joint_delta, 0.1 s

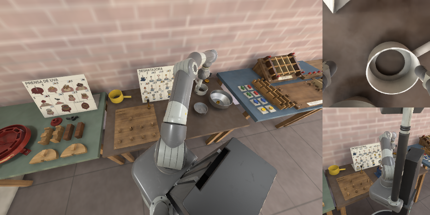R joints 50 63 -38 55 10 85 -40, 347 -670 99, 0 0 -100, 39 -92 0, 132, tips 0 -78 176, 30 123 159, 0 76 178, -30 123 159. Torso joints 700. Base. Camera -4 107 792, 45 -39 -80, -65 -76 0

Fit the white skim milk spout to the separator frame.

R552554513395490529475499t500500500i500503498m500500500r500501499 B500500500
